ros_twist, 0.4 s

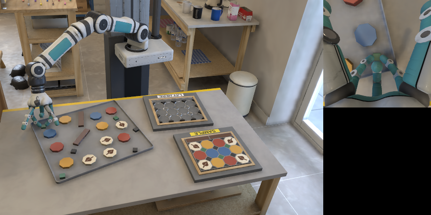R 503 -643 29, 40 -7 -92, -83 -45 -33, 87, tips 0 -119 127, 111 -36 130, 9 12 147, 12 -17 93, -15 -5 147. Base. Camera 1755 -686 969, -72 38 -58, 43 90 6

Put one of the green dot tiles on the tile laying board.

twist: {linear: {x: 0.000, y: 0.000, z: 0.000}, angular: {x: 0.00, y: 0.00, z: 0.00}}
gripper: {position: 0.084}
thumb: {thumb_x: 0.000, thumb_y: 0.000, thumb_z: 0.000}
index: {index_x: 0.000, index_y: 0.000, index_z: 0.000}
middle: {middle_x: -0.005, middle_y: -0.004, middle_z: 0.001}
ring: {ring_x: 0.000, ring_y: 0.000, ring_z: 0.000}
little: {little_x: 0.004, little_y: 0.004, little_z: 0.001}
cmd_vel: {linear: {x: 0.000, y: 0.000}, angular: {z: 0.000}}
